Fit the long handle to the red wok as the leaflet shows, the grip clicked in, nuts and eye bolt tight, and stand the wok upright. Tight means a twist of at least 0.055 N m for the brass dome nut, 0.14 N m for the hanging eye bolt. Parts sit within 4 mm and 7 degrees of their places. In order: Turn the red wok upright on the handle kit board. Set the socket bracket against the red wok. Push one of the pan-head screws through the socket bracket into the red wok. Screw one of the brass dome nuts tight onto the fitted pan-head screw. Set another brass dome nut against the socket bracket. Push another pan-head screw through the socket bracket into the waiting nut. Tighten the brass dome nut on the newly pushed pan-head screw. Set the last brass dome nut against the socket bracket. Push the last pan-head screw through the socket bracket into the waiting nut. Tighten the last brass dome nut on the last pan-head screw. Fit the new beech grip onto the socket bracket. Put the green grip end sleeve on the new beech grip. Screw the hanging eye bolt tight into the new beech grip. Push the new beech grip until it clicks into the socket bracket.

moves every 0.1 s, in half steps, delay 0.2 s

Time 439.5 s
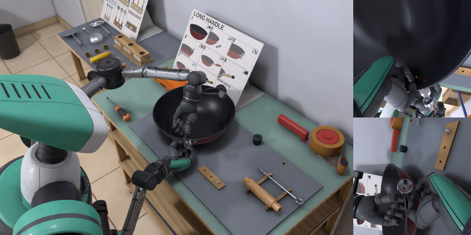C543 R488719452514492599582557493000t518537606i520555608m507545562r489543556l478542551e427751341 L488718452475537411515410459000t518464607i519446609m506457564r490459558l478460552e423680507

L500502500483526439500t500481488i503517487m500499499r500498499
L499500501494512470500t500479486i504519484
Lt500477484i505521482
Lt500475482i506523480
Rt502509495
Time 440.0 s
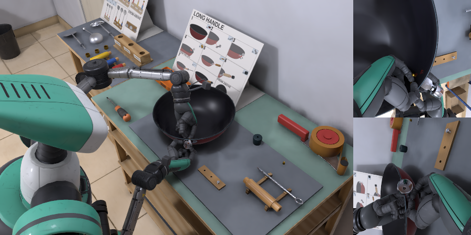C543 R488719452514492599582557493000t518537606i520555608m507545562r489543556l478542551e427751341 L488719452475538411462411473000t521464607i519446609m506455563r490457556l478459551e409685513

Lt499487492i503513491
L500500503t499501500i501500500
L500498503502492517500t499502500i500499500e513490496
L500498503510482540500t499503500i500498500
L499498499514476556500t499503500i499497500
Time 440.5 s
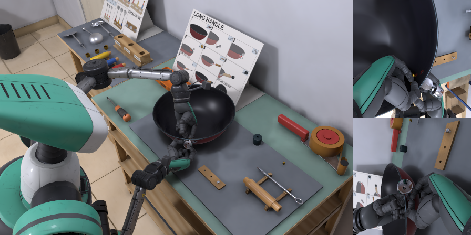C543 R488719452514492599582557493000t518537606i520555608m507545562r489543556l478542551e427751341 L488719452475538411464411473000t522464607i519446609m506455562r490457556l478459551e409684513

L499500496517476561500t500504500i500496500
L499498496513482546500i500496500m500500501
L500498497506492521500t498500500i499496500m500501505r500501502l501502503
Lt497498499i499498499m500501506r500502506l501502506
Lm500500506r500501505
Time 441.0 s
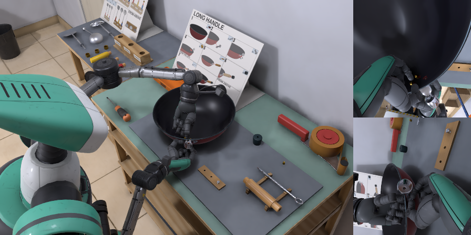C543 R488719452514492599582557493000t518537606i520555608m507545562r489543556l478542551e427750341 L488718452475537410511409459006t521469607i518440609m506455564r490457556l478459552e420681508

Lt498499500m500500502r500501503l500500502
Rt501504498i500496498 L500496506m500500502r500500502l500500502
Rt500499500i500501500 L504490519m500500502
R499498499 L506482527r500500502
R499500499t500498500i500502500 L508474531m500500502r500500502l500500502
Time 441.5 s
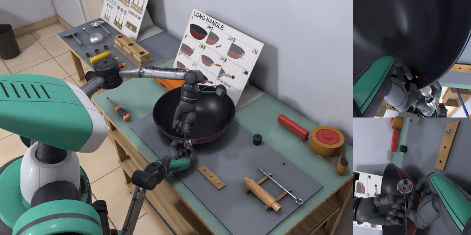C543 R488719452514492599582557493000t518537607i520555608m507545562r489543556l478542551e427750341 L488718453475537411511409459004t518467607i518439608m506456569r490459562l479461557e420681508

R497502491t500499500 L509466533m500500502
R495504480i500502500m500500501r500499501l500500501 L510458534m500500502r500500502
R490502466i499502500m500499505r500498503l501498503e495500463 L508450529m500500502e507476496
R486500453m500498507r501497504l500499503 L506446521m500500502r500501501e507472496
R485486446i499500499m500498507r500498506l501498505e503496445 L504442513
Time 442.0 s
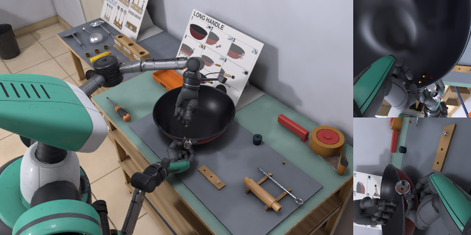C543 R487720448514492599582557493001t518535606i519558608m507545564r490542557l478541552e426751337 L491708463475537410511409460004t518467607i518439608m506456573r490459565l478461559e422677507

R486470447m500500506r500499504e510494452 L501440504
R487448452m500500505l500500503e514494471 L500438500
R487432457m500500502r500500502l500500502e519496491 L500438500
R492442471m499500502r500500502 L499454499
R499470487r500500502 L500478500
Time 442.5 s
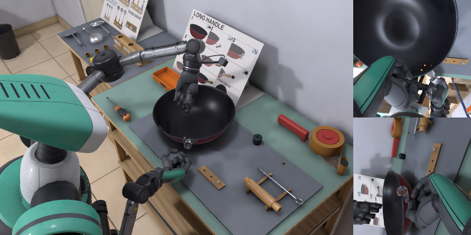C543 R483712436514492599582557493000t518535606i518558608m507543573r490540563l478540557e427750327 L492694464475537411511409459004t518467607i518439608m506456574r490460566l478461559e423672506

Rr500500502l501500501
R500498500
hold
L499500499
B500500498
B501501488
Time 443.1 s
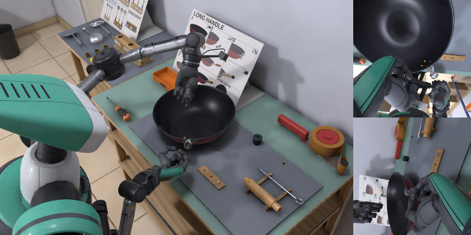C543 R483706433514492599582557493000t518535606i518558608m506543574r490540566l479539559e429749327 L492689464475537411511409459004t518467607i518439608m506456574r490460566l478461559e424670505

B502501471
B504502454
B505502445
B504502445
B503502453
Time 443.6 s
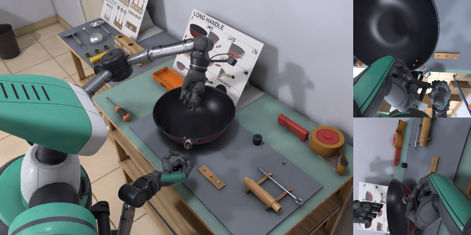C543 R487706425522492597581557486000t518535606i518558608m506543574r490540566l479539559e425749324 L498690456468537413507409459004t518467607i518439608m506456574r490460566l478461559e434670502

B502501468
hold
hold
hold
hold
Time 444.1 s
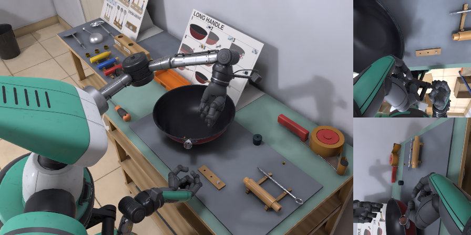C543 R493706411535492593579557475000t518535606i518558608m506543574r490540566l479539559e418749319 L509690439456537418502409458004t518467607i518439608m506456574r490460566l478461559e452670494

hold
R508504500482486484500t500498500i500502500 L520504498505510490500t500501500i500499500e513486485
R518508502464472468500t500495500i499505500 L541510497511520479500t500503500i500497500e526476470
R525510501459468462500 L553514494515522475500e531476463
R524512502459468462500t500497500 L553516494515522475500e531484463
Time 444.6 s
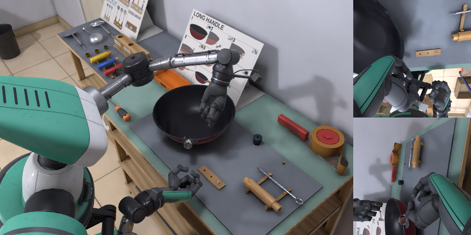C543 R493707411531495595582552476001t518535606i518559608m506543574r490540566l479539559e420749317 L510690440455539420498410457004t518467607i518439608m506456574r490460566l478461559e453669493

R521510505457466461500 L551514496514524474500e527486464
R520510506457466461500 L550516494514524474500
R520508506459468462500 L550516494514522474500
R520510506457468463500 L550518494514522474500
R520510506456468462500 L548520496514522474500
